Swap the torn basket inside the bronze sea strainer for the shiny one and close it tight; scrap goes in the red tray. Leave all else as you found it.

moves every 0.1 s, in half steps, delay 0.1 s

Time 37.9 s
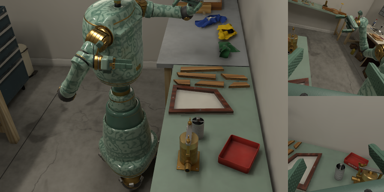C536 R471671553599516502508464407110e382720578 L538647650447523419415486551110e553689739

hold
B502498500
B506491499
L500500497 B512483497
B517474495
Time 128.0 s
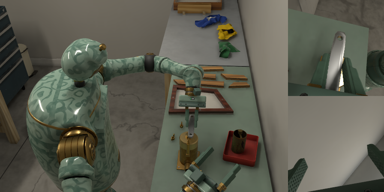C536 R546682422574459554449519584106e443707356 L529718498490577437401500516024e490689587

hold
hold
hold
L499502502
L499508502
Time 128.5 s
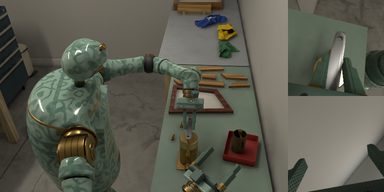C536 R546682422574459554449519584106e443707356 L528720498489577437401500516024e489690588

L499514502
L499514502
L500508500
hold
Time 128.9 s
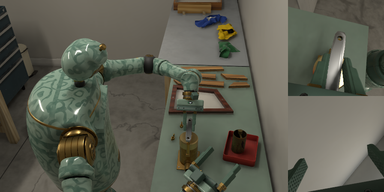C536 R546682422574459554449519584106e443707356 L528722498489577437401500516024e489692588

hold
hold
L499510502
L499522502
L500526500
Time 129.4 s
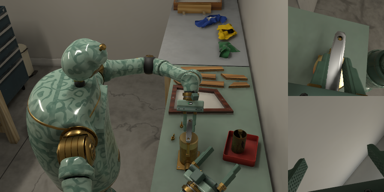C536 R546682422574459554449519584106e443707356 L528724498489577437401500516024e489692588

L498520499
L498510499
hold
hold
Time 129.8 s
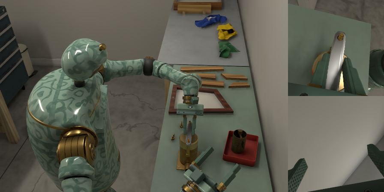C536 R546682422574459554449519584106e443707356 L528728498489577437401500517024e488694588

hold
L498504499500500500520
hold
hold
hold
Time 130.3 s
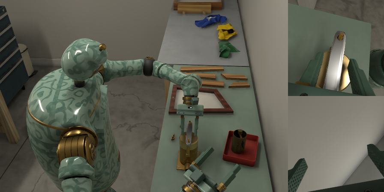C536 R546682422574459554449519584106e443707356 L528728497489577437401500517044e488694588

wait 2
L501476506506496499500
L500454513513494500500
L499454534516494499500
L497468559517492501500
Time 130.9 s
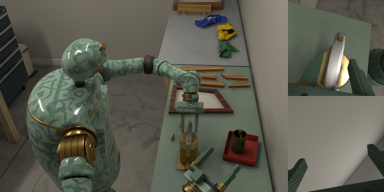C536 R546682422574459554449519584106e443707356 L528724499491579440401500514044e489691588

L497486589520490500500
L496502609523490500500
L497514614524490501500
L496524613524488501500
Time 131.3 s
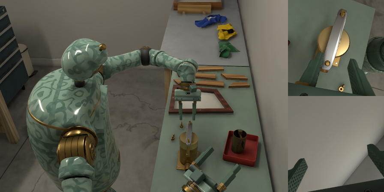C536 R546682422574459554449519584106e443707356 L528720516495587451400498507044e484683597

L496532613524488501500
L497540612527490501500
L496552606527490501500
L496566593526488500500
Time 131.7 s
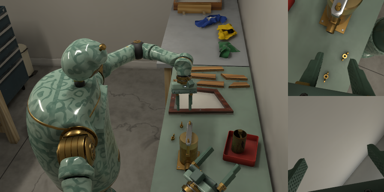C536 R546682422574459554449519584106e443707356 L527726537498594465400497499044e475680606

L496584573526488500500
L497596553526490500500
L500604533526490500500
L499600517523490500500
